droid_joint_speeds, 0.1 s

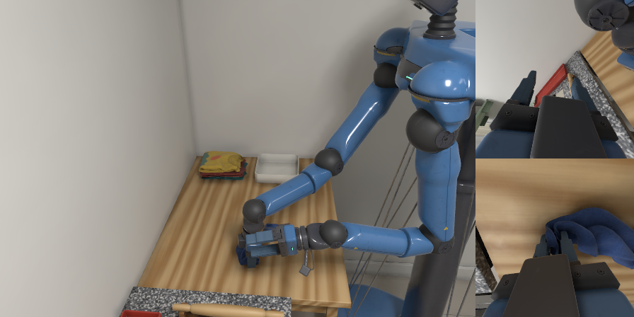R joints -41 42 43 -6 -84 29, 542 152 16, 9 -7 -99, 22 -97 9, 25. L joints 15 -20 128 18 -28 -85, 516 301 216, 98 12 -16, -10 -40 -91, 71. Torso joints 658. Base. Camera 422 1095 937, 13 -87 -48, -99 -13 -5

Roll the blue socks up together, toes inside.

[0.02, -0.01, 0.01, -0.02, -0.01, -0.03, 0.82, -0.01, -0.02, 0.02, -0.01, 0.03, -0.54, 0.25, 0.000, 0.000, 0.000, 0.00]
